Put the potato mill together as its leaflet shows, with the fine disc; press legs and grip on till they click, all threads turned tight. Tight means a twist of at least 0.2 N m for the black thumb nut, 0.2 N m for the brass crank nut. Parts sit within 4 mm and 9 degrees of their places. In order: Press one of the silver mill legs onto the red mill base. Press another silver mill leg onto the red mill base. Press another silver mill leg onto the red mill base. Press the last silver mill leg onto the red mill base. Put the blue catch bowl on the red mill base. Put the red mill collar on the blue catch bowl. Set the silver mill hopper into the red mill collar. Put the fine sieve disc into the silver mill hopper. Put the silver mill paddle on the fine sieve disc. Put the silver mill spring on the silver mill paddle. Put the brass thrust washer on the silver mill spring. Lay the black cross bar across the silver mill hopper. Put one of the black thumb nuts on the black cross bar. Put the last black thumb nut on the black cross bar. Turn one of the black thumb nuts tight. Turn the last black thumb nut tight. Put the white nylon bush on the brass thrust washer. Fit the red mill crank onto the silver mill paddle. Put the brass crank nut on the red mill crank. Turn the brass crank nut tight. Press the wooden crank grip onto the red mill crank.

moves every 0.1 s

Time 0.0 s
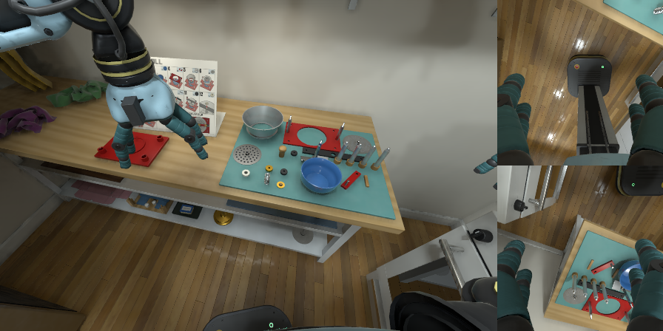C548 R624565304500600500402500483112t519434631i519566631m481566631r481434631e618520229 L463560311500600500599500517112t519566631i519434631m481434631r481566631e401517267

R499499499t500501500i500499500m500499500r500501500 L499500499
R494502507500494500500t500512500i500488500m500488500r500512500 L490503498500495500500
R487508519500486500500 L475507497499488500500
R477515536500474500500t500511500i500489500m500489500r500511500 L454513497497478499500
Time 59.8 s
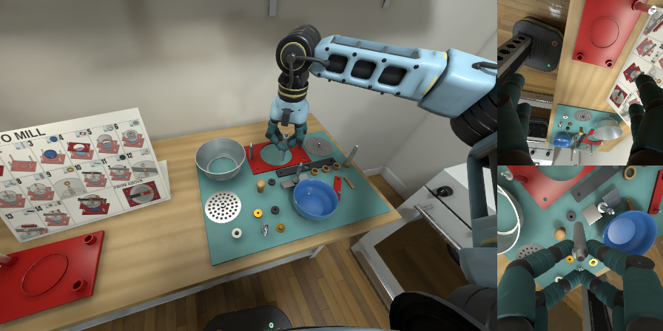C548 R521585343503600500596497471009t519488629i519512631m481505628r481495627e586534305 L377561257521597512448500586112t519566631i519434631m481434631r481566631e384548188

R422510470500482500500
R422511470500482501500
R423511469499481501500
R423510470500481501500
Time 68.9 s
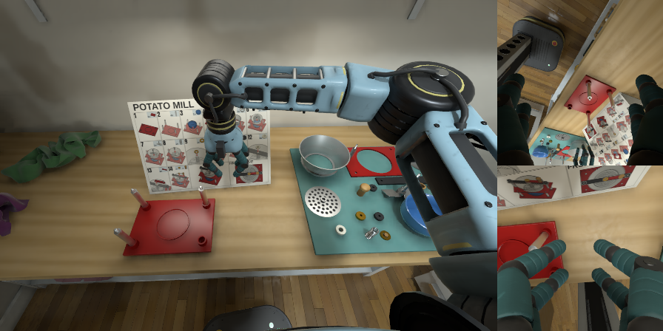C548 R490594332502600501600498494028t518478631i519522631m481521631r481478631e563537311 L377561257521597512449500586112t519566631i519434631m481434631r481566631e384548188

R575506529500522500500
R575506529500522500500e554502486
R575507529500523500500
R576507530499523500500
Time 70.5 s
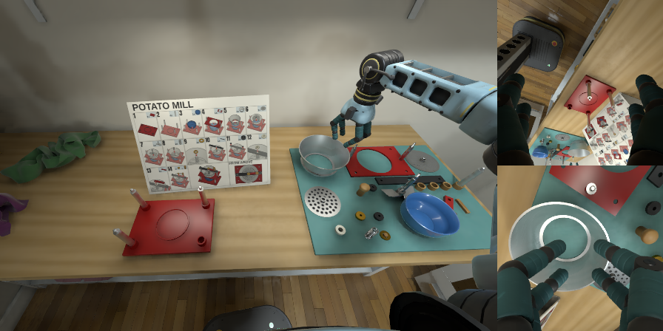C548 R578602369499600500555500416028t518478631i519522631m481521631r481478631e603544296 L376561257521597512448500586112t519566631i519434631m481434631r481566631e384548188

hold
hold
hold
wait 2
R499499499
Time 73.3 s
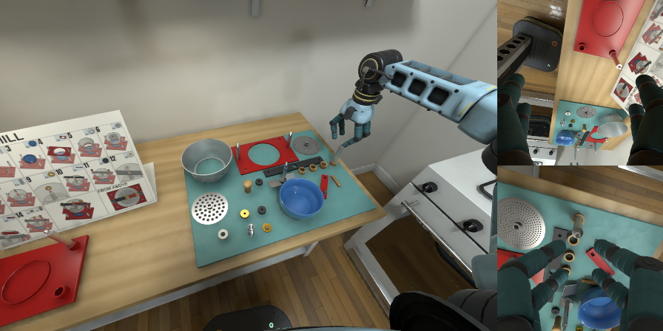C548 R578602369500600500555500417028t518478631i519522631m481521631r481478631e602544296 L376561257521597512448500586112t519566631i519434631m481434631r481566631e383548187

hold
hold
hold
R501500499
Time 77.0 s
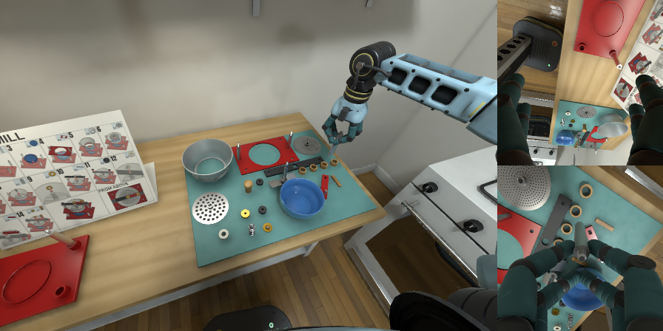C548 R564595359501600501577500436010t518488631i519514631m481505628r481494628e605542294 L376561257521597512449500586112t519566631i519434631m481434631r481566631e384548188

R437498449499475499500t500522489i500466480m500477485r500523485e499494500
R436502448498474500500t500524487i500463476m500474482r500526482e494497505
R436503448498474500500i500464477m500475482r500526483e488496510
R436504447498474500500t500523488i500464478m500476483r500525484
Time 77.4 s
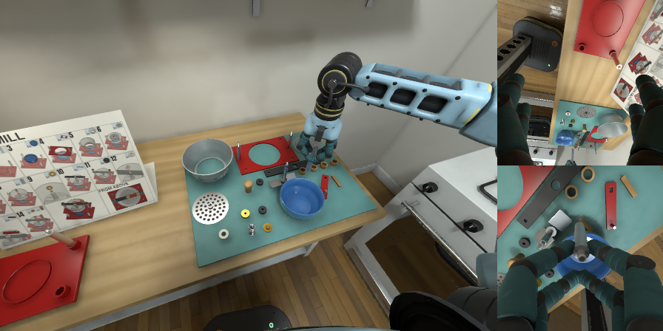C548 R543596342502600501592498462009t518489631i519514631m481504628r481494628e604540295 L376561257521597512448500586112t519566631i519434631m481434631r481566631e384548188

R436503447498475500500i500465478
R436503447498475500500
R436503447499474500500
R436504447499474500500t500522489i500466479m500477484r500524485e458492523
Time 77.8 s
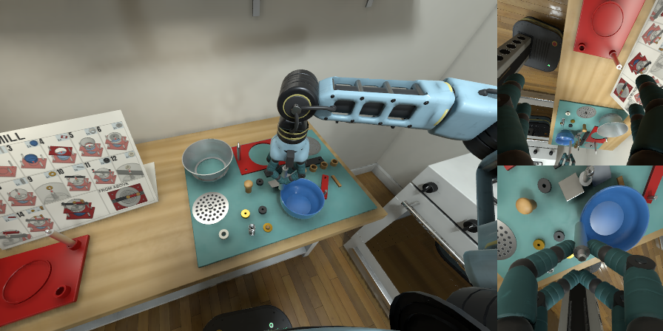C548 R521597324504600501600496491009t518489631i519514631m481504628r481494628e594539302 L376561257521597512448500586112t519566631i519434631m481434631r481566631e384548188

R436504447499474500500
R436503447499475500500
R436503447499474501500
R436503447499474501500
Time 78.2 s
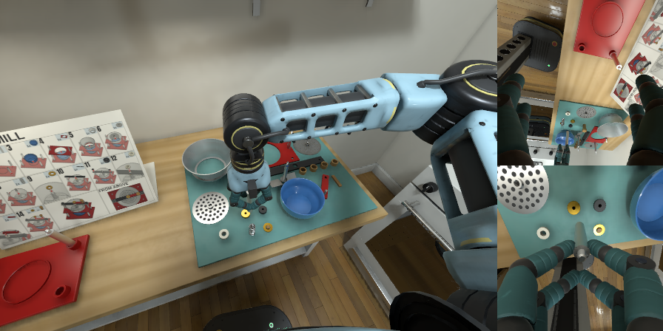C548 R499598306504600502597495522010t518489631i519514631m481504628r481494628e576536309 L377561257521597512448500586112t519566631i519434631m481434631r481566631e384548188

R440505450499475501500
R454512460499481501500t500521489i500466480m500477485r500523485
R471519474499488501500
R487518486
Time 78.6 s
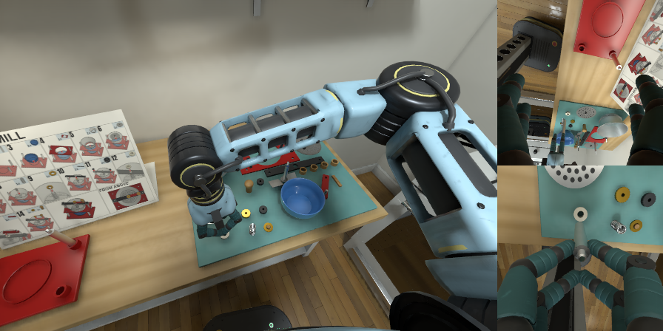C548 R484602294505600502591495542010t518489631i519514631m481504628r481494628e557537312 L377561257521597512448500586112t519566631i519434631m481434631r481566631e384548188

R496510494500498501500i500466479
hold
Rt500516493i500472486m500484491r500517491
Rt500510496i500481492m500493496r500508496
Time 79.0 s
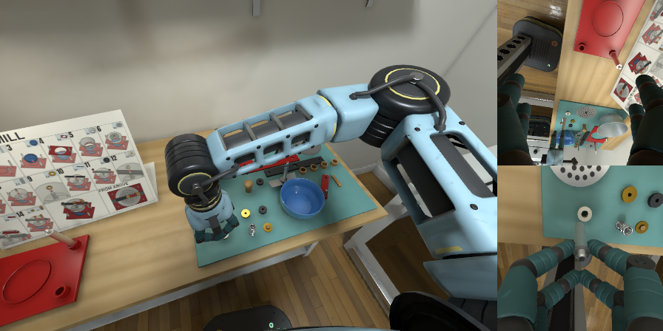C548 R483604293504600502590496543010t518488631i519514631m481504628r481494628e554538312 L377561257521597512449500586112t519566631i519434631m481434631r481566631e384548188

hold
Rt500510496i500481492r500508496 B500505503
Rm500492496 B500513508
B500523513
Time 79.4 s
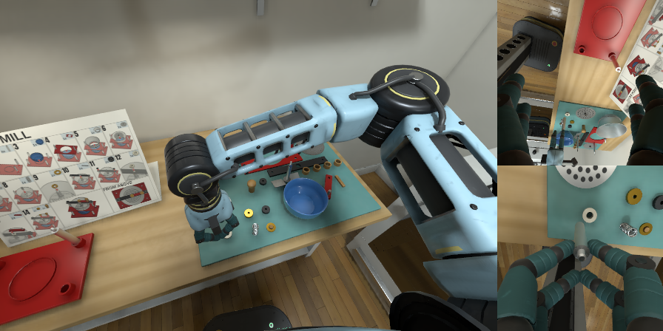C548 R483604293503600502590496543011t518488631i519514631m481505628r481494628e553538311 L376560257520597512448500586112t519566631i519434631m481434631r481566631e382548188

B500533518
B500541523
B499547527
B499553530
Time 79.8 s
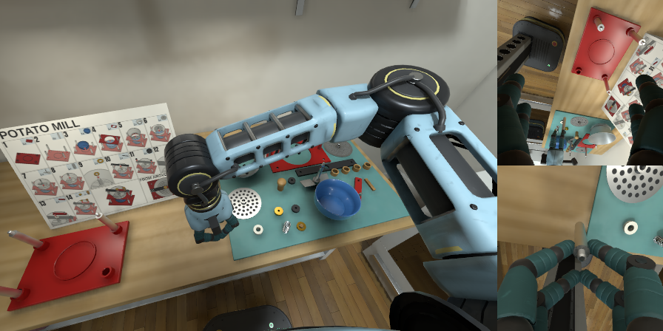C548 R483604293504600502590496543011t518488631i519514631m481505628r481494628e558538311 L377561257521597512448500586112t519566631i519434631m481434631r481566631e386548189

B499557533
B499559534
B499559534
B499558533
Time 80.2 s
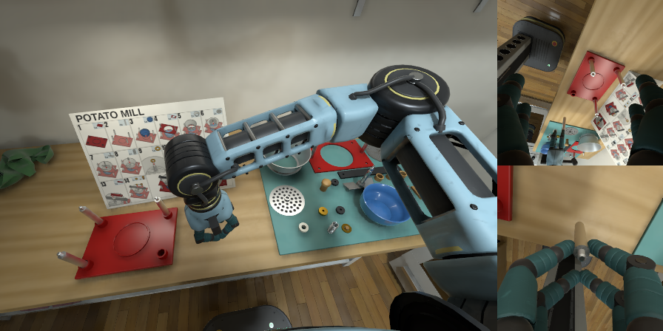C548 R483604293504600502590496543011t518488631i519514631m481505628r481494628e555538311 L377561257521597512448500586112t519566631i519434631m481434631r481566631e384548188

B499554531
B499550529
B499544525
B499536521
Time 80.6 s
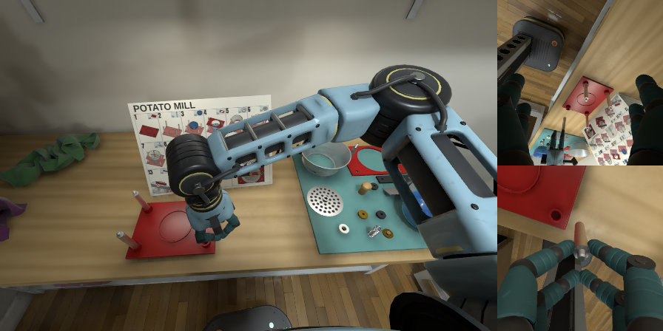C548 R484604293504600502590496543011t518488631i519514631m481505628r481494628e558538312 L377561257521597512448500586112t519566631i519434631m481434631r481566631e387548189

B500528516
B500519511
hold
hold
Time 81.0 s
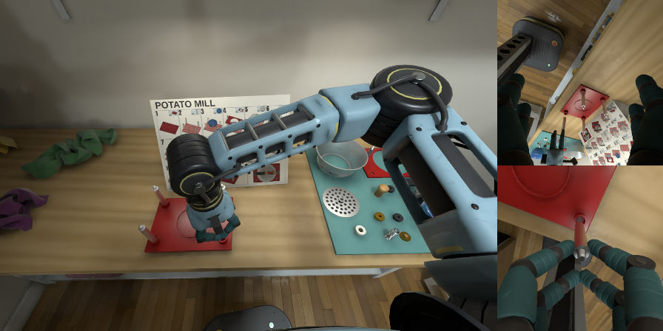C548 R484604293504600502590495543011t518488631i519514631m481505628r481494628e557538312 L378561257521597512448500586112t519566631i519434631m481434631r481566631e385548188

hold
hold
hold
hold
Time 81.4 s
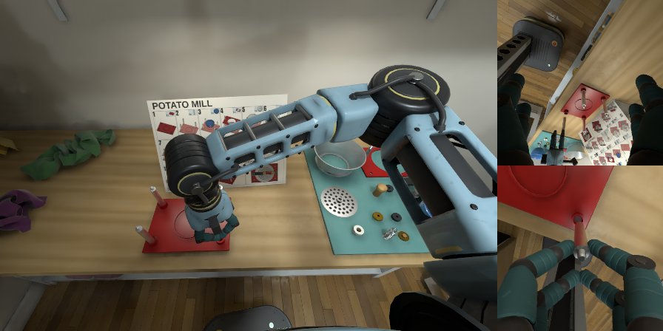C548 R483604293504600502590496543011t518488631i519514631m481505628r481494628e554538312 L377561257521597512448500586112t519566631i519434631m481434631r481566631e384548188

hold
hold
hold
hold
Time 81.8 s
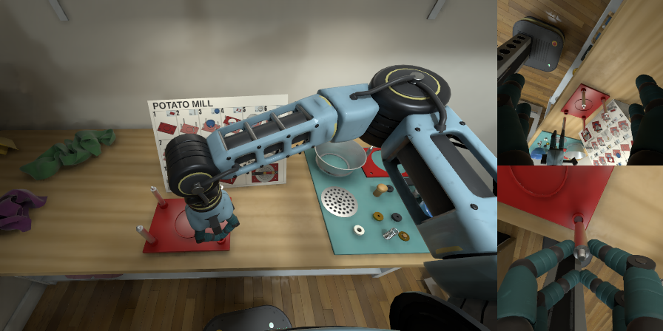C548 R483604293504600502590496543011t518488631i519514631m481505628r481494628e554538312 L377561257521597512449500586112t519566631i519434631m481434631r481566631e384548188

hold
hold
R500507501500500501500
R501513503499500502500
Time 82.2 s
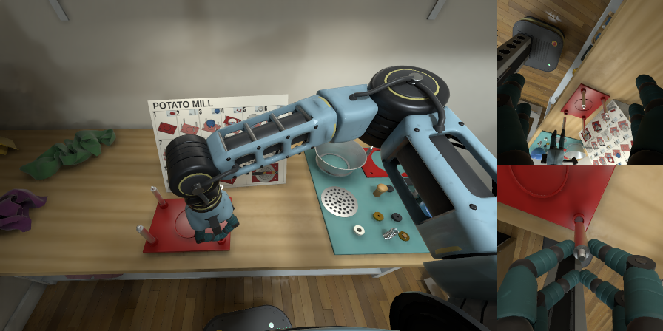C548 R483605294503600502590496543011t518488631i519514631m481505628r481494628e555539312 L377561257521597512448500586112t519566631i519434631m481434631r481566631e384548188

R501515503
R501511501
R501507499
R501505499
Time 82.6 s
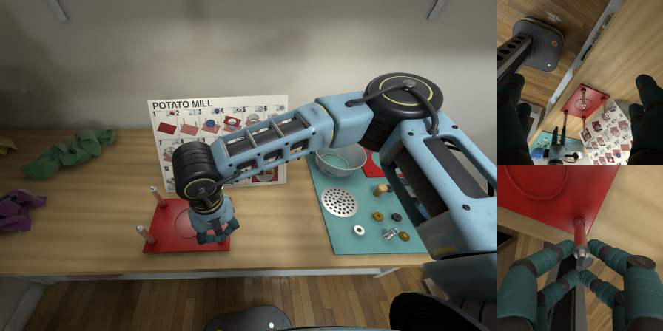C548 R483609294502600501590498543011t518488631i519514631m481505628r481494628e555541312 L377561257521597512449500586112t519566631i519434631m481434631r481566631e384548188

R501505499
R501505499
R501505499
R501505499
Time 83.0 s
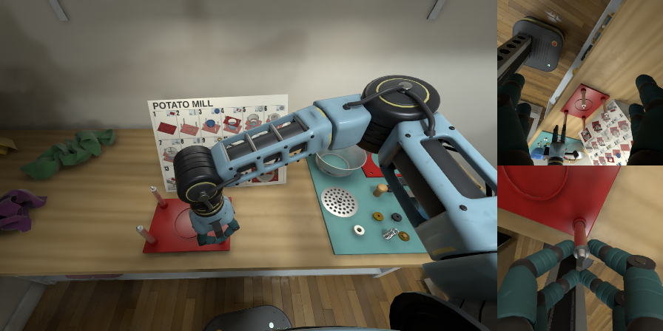C548 R483611294502600501590498543011t518488631i519514631m481505628r481494628e555542312 L377561257521597512448500586112t519566631i519434631m481434631r481566631e384548188

hold
hold
hold
Rt500510497i500480491
hold
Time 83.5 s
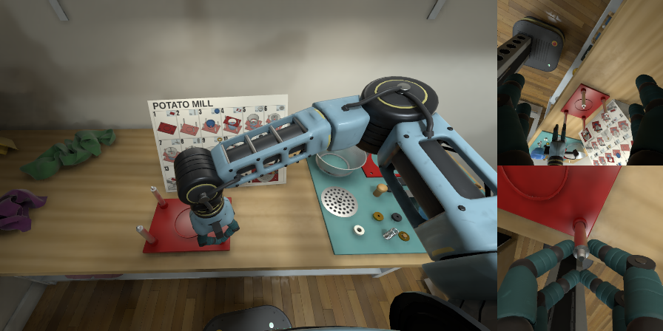C548 R483612294502600501590498543011t518488631i519514631m481505628r481494628e555543312 L377561257521597512448500586112t519566631i519434631m481434631r481566631e384548188

R502499500
hold
Rt500510496i500483492m500493497r500506497
Rm500494497
Rt500509497i500484493r500505498
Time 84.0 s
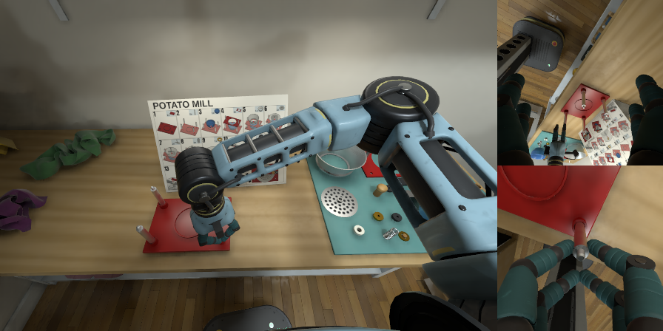C548 R483612294502600501590498543011t518487632i519514631m481505628r481493628e555542312 L377561257521597512448500586112t519566631i519434631m481434631r481566631e384548188

Rm500495498
hold
R502502499r500505498
R502506499
R502510499t500508497i500485494m500495498r500504498
R501512499m500496498
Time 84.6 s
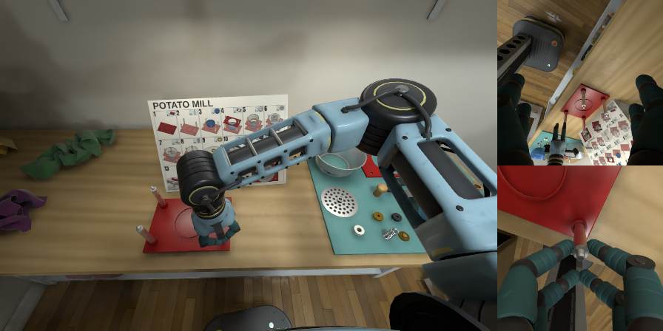C548 R483614294502600501590498543011t518487632i519514631m481505629r481493629e555543312 L377561257521597512448500586112t519566631i519434631m481434631r481566631e384548188

R501512499i500486494
R501511499
R502511499t500510496i500482492m500492496r500508496
Rt500513494i500479490m500488494r500512494
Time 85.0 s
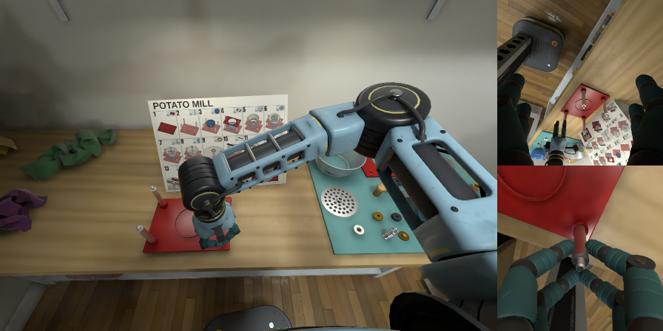C548 R483617294502600501590498543009t518488631i519513630m481505628r481493628e554545313 L377561257521597512448500586112t519566631i519434631m481434631r481566631e384548188

R502502500t500516493i500476488m500485492r500515492
R502498499t500519492i500472485m500481489r500519489
R502494499t500522489i500467480m500476484r500524485
R501491499t500523488i500466478m500475483r500525483
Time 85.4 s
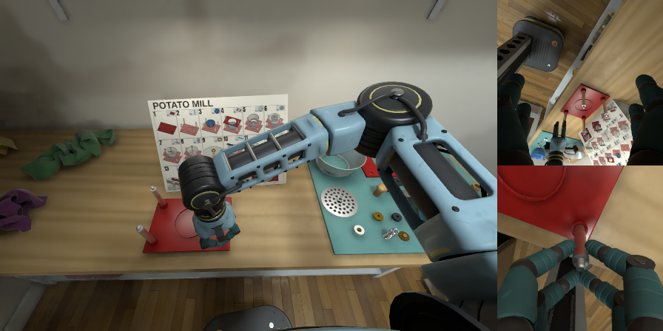C548 R483616294502600501590498543008t518488631i519512630m481504628r481494628e555545312 L377561257521597512448500586112t519566631i519434631m481434631r481566631e384548188

R501491500t500520490i500469481m500479486r500522486
Rt500514494i500477489m500487493r500514493
Rt500510497i500484494m500493497r500507497
R501499499m500494497
Rt500510496i500484493r500507497
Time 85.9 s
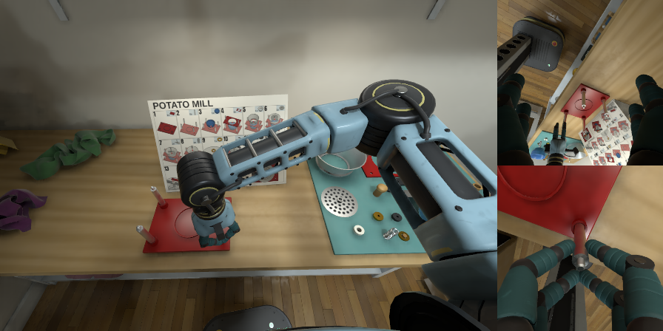C548 R483614294502600501590498543009t518488632i519513631m481505629r481493629e555544312 L377561257521597512448500586112t519566631i519434631m481434631r481566631e384548188

Rt500509496i500485493m500494497r500506497
R501496499t500508497i500487495m500496498r500504498
R501491499i500488495m500497498r500503498
R502486499t500508497
R502484499
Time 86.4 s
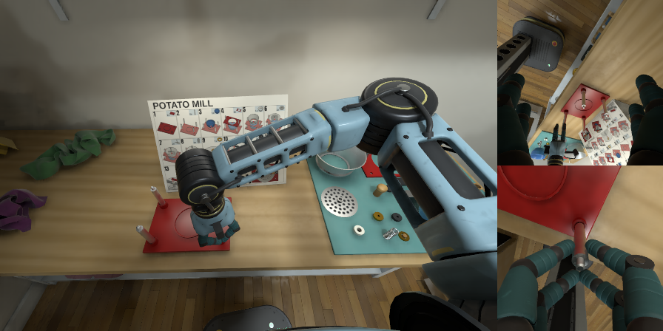C548 R483612294502600501590498543010t518487632i519513631m481506629r481493629e555543312 L377561257521597512448500586112t519566631i519434631m481434631r481566631e384548188

R501486499
Ri500487494m500495498r500505498
Rt500509496
hold
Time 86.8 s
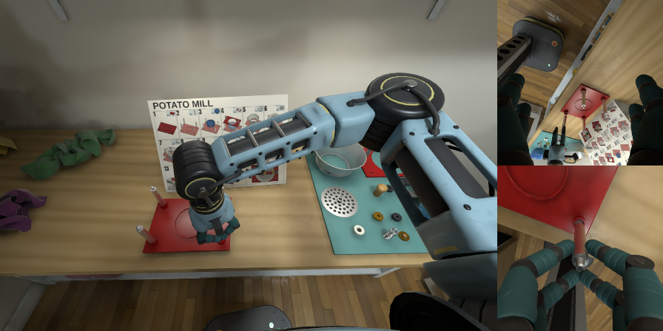C548 R483608294502600501590498543010t518487632i519513631m481505628r481493628e555541312 L377561257521597512448500586112t519566631i519434631m481434631r481566631e384548188

hold
R501501502497500500500t500509497i500485494m500494498r500506498
R500503504494500500500t500510496i500484493m500493497r500507497
R500504504
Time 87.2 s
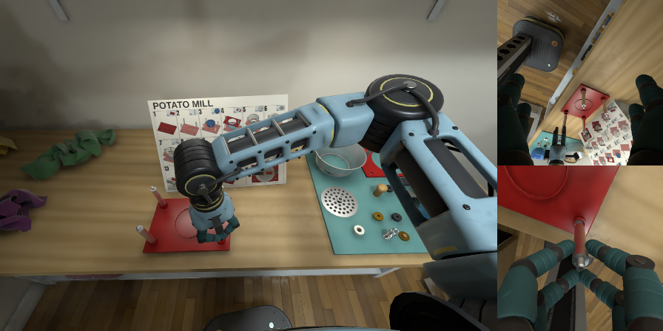C548 R483609295502600498590499543009t518488631i519513631m481505629r481493629e556542312 L377561257521597512448500586112t519566631i519434631m481434631r481566631e384548188

R501505502
R501505500i500485494
R501505499
R501505499
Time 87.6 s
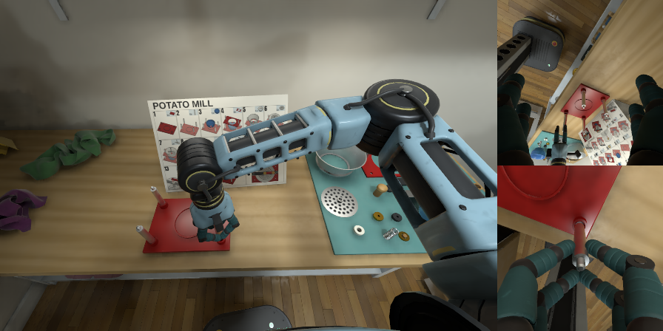C548 R483610295502600495590500543009t518488631i519513631m481505629r481493629e556544312 L377561257521597512448500586112t519566631i519434631m481434631r481566631e384548188

R501505499
R501506499
R502505499
hold
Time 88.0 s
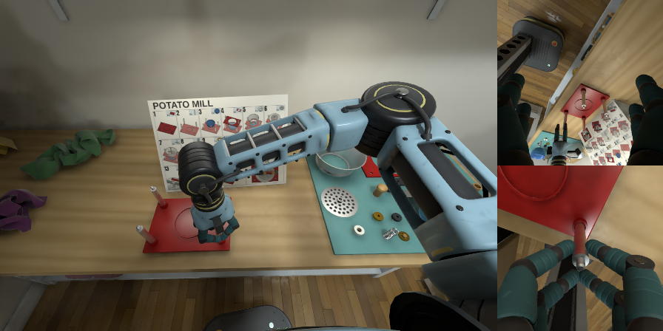C548 R483613295502600495590500543009t518488631i519513631m481505629r481493629e556545312 L377561257521597512448500586112t519566631i519434631m481434631r481566631e384548188

R501501499
Ri500486494m500494497r500506497
hold
hold
R501504499
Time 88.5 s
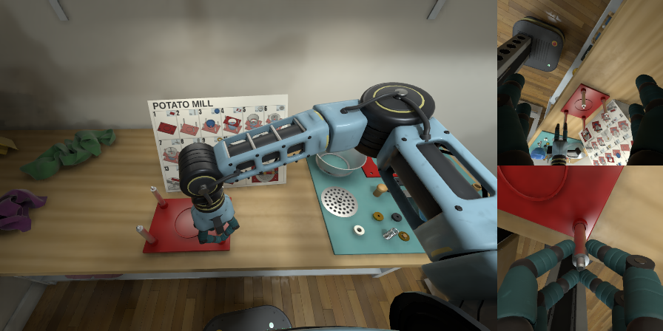C548 R483613295502600496590500543009t518488631i519513631m481505629r481493629e556545312 L377561257521597512448500586112t519566631i519434631m481434631r481566631e384548188

R502508499
R502512499
R501512500500500500500
R501511500
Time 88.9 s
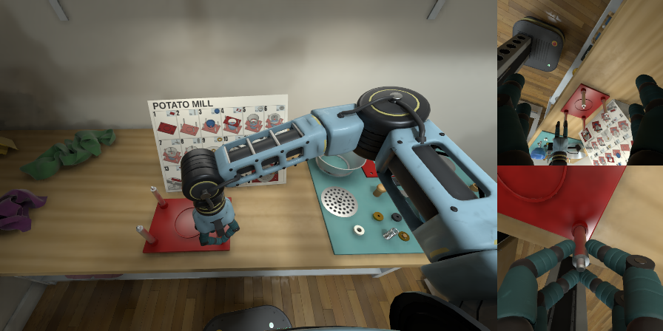C548 R483616295502600496590500543009t518488631i519513631m481505629r481493629e555546313 L377561257521597512448500586112t519566631i519434631m481434631r481566631e384548188

R501511499t500510496i500484493m500493496r500508496
Rt500509496i500487494m500490495r500511495
Rt500509496i500487494m500488494r500512494
R503497497i500487494m500487493r500514493
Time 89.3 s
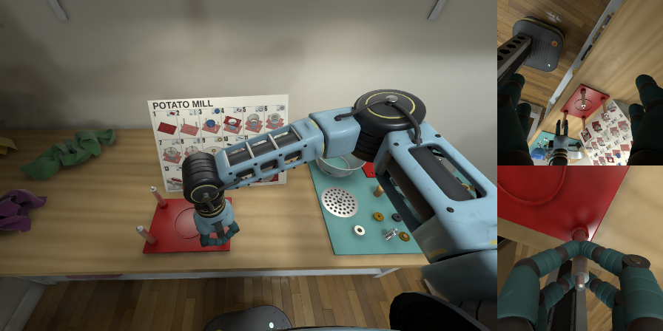C548 R483619296502600496590500543000t519494629i519506628m481505628r481493628e555548312 L377561257521597512448500586112t519566631i519434631m481434631r481566631e384548188

R503493497t500495502i500506503m500505502r500495502
R502490497t500501500i500497499m500497499r500503499
R502489497t500507497i500489495m500489495r500511495
R501491498t500511495i500484492m500484492r500516492
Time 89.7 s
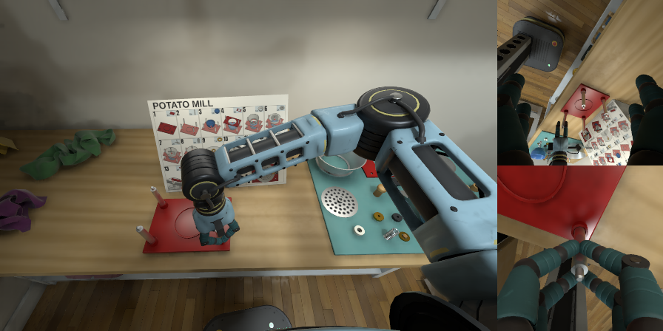C548 R483616295502600496590500543000t519493629i519506629m481505629r481493629e555546312 L377561257521597512449500586112t519566631i519434631m481434631r481566631e384548188

Rt500509496i500487494m500487494r500514494
Rt499506497i500490495m500490495r500511495
Rt499504498i500493497m500493497r500508497
Rt500503499i500495498m500495498r500505498
R502498498t500501500i500498500m500498500r500503500
R502493498i500499500m500499500r500502500
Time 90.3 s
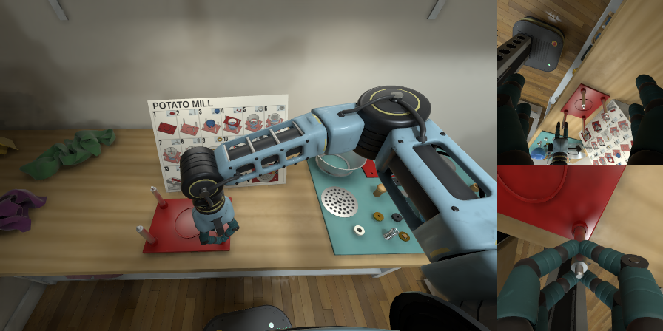C548 R483615296503600495590500543000t519493630i519506629m481506629r481493630e555546312 L377561257521597512448500586112t519566631i519434631m481434631r481566631e384548188

R502487498t499500500i500500501m500499500r500501500
R502483498m500501500
R501483498t500499500i500501500r500499500
Rm500501500
